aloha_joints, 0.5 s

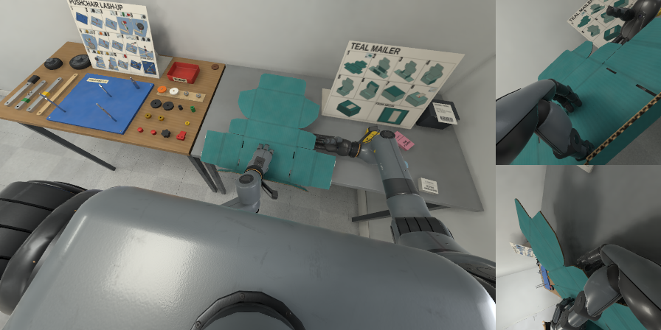R joints 18 33 -12 62 116 -80 41, 534 -184 882, -25 93 28, 57 38 -73, 96, tips 17 -11 122, 29 105 124, 6 106 125, -18 105 121. L joints -14 18 -54 106 -55 -49 67, 416 7 828, 38 -1 -92, -91 16 -38, 65, tips 16 -6 124, 27 -87 125, 6 -88 124, -16 -88 121. Torso joints 723. Base. Head 12 66. Camera 107 13 1455, 40 9 -91, 21 -98 0
[-0.239, 0.320, -0.946, 1.848, -0.957, -0.849, 1.168, 0.68, 0.016, -0.006, 0.124, 0.027, -0.087, 0.125, 0.006, -0.088, 0.124, -0.016, -0.088, 0.121, 0.322, 0.579, -0.207, 1.087, 2.027, -1.394, 0.708, 1.00, 0.017, -0.011, 0.122, 0.029, 0.105, 0.124, 0.006, 0.106, 0.125, -0.018, 0.105, 0.121, 0.723, 0.000, 0.000, 0.000, 0.210, 1.145]

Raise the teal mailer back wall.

[-0.239, 0.320, -0.943, 1.822, -0.981, -0.833, 1.199, 0.69, 0.020, -0.004, 0.124, 0.028, -0.088, 0.125, 0.006, -0.088, 0.125, -0.016, -0.089, 0.121, 0.354, 0.512, -0.255, 1.123, 1.994, -1.371, 0.742, 1.00, 0.017, -0.012, 0.122, 0.029, 0.104, 0.124, 0.006, 0.106, 0.125, -0.017, 0.106, 0.121, 0.723, 0.000, 0.000, 0.000, 0.210, 1.146]
